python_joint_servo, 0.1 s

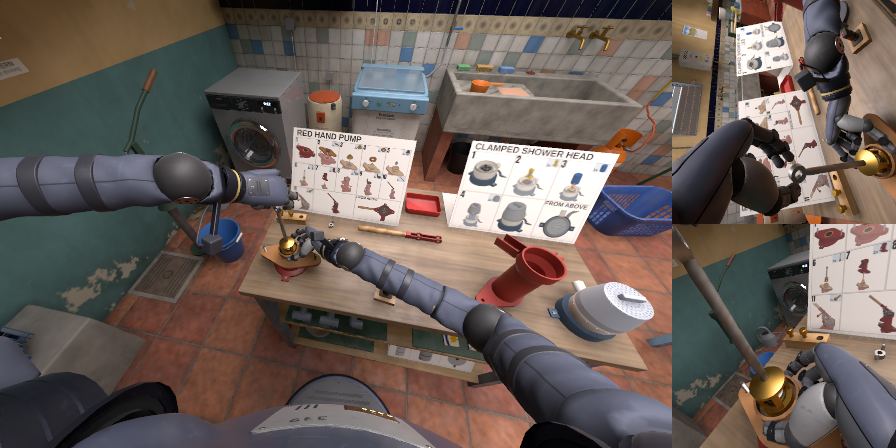R joints 37 13 -69 87 25 -29 82, 500 174 74, -12 81 -57, 99 15 0, 37, tips 15 12 124, 15 81 125, 6 45 62, -10 43 56, -22 42 51. L joints 115 64 -120 131 61 -38 -4, 494 179 267, 55 16 -82, -27 96 1, 25, tips 15 -26 125, 24 -66 125, 6 -67 125, -10 -40 66, -21 -39 60. Torso joints 789. Base. Head 5 50. Camera 126 6 647, 64 5 -76, 8 -100 0
right.servo_j([0.650, 0.223, -1.198, 1.516, 0.441, -0.504, 1.440])
right.gripper.move(0.037)
right.move_thumb(0.015, 0.012, 0.124)
right.move_index(0.015, 0.081, 0.125)
right.move_middle(0.006, 0.045, 0.062)
right.move_ring(-0.010, 0.043, 0.056)
right.move_little(-0.022, 0.042, 0.051)
left.servo_j([2.014, 1.116, -2.087, 2.283, 1.061, -0.656, -0.069])
left.gripper.move(0.025)
left.move_thumb(0.015, -0.026, 0.125)
left.move_index(0.024, -0.066, 0.125)
left.move_middle(0.006, -0.067, 0.125)
left.move_ring(-0.010, -0.040, 0.066)
left.move_little(-0.021, -0.039, 0.060)
torso.move(0.789)
base.move(0.000, 0.000, 0.000)
head.move(0.080, 0.871)

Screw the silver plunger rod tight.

right.servo_j([0.651, 0.223, -1.200, 1.512, 0.443, -0.503, 1.438])
right.gripper.move(0.022)
right.move_thumb(0.016, 0.049, 0.115)
right.move_index(0.019, 0.045, 0.116)
left.servo_j([1.857, 1.031, -1.947, 2.366, 0.696, -0.988, 0.400])
left.move_ring(-0.010, -0.040, 0.065)
torso.move(0.788)
head.move(0.082, 0.871)
